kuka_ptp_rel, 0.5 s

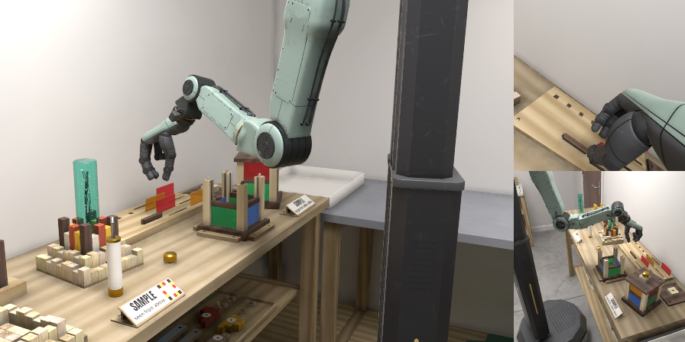R joints 40 10 102 14 -78 -23, 536 -299 137, -1 0 -100, 96 -28 -1, 23, tips 20 35 149, 31 77 150, 8 77 150, -13 48 79. Torso joints 834. Base. Camera -4 1083 467, 19 -96 -21, -98 -19 1

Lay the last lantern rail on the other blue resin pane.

PTP_REL {A1 -2.36, A2 1.20, A3 -15.69, A4 -0.01, A5 14.28, A6 -1.41}
GRIP(23.0)
